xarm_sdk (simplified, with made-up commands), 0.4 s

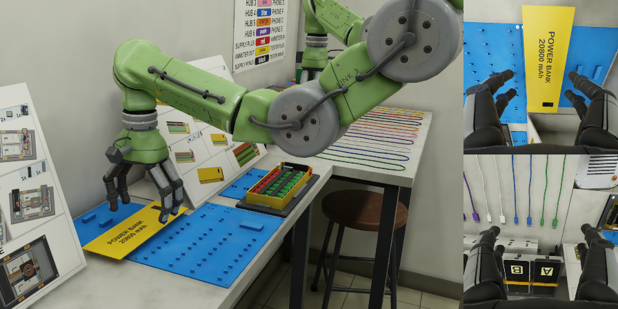R 328 -514 144, 0 0 -100, 0 100 0, 126, tips 18 -74 147, 18 74 147, -18 74 147, -18 -75 146. L 524 109 51, 0 -1 -100, 99 -10 0, 88, tips 18 52 147, 18 -52 147, -18 -52 147, -18 52 147. Base. Camera 127 829 420, 29 -90 -31, -95 -31 3
right.set_servo_cartesian([328.2, -514.0, 143.7, -179.8, 0.0, 179.7])
right.set_gripper_position(850)
right.move_thumb(18.4, -74.1, 146.6)
right.move_index(18.4, 73.8, 146.7)
right.move_middle(-18.4, 73.8, 146.7)
right.move_ring(-18.4, -74.7, 146.2)
left.set_servo_cartesian([523.9, 108.5, 50.8, -179.8, 0.6, 84.2])
left.set_gripper_position(593)
left.move_thumb(18.3, 52.1, 146.6)
left.move_index(18.4, -51.8, 146.8)
left.move_middle(-18.4, -51.6, 147.0)
left.move_ring(-18.4, 52.1, 146.6)
base.move(0.0, 0.0, 0.0)

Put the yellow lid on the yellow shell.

right.set_servo_cartesian([327.4, -514.0, 144.0, -179.9, 0.0, 179.7])
right.move_thumb(18.4, -73.8, 146.7)
right.move_index(18.4, 73.6, 146.7)
right.move_middle(-18.4, 73.6, 146.7)
right.move_ring(-18.4, -74.3, 146.3)
left.set_servo_cartesian([529.4, 111.6, 50.6, -180.3, 0.3, 84.2])
left.set_gripper_position(595)
left.move_thumb(18.3, 52.7, 146.6)
left.move_index(18.4, -52.2, 146.8)
left.move_middle(-18.4, -52.0, 147.0)
left.move_ring(-18.4, 51.7, 146.6)
base.move(-0.1, 0.0, 0.0)
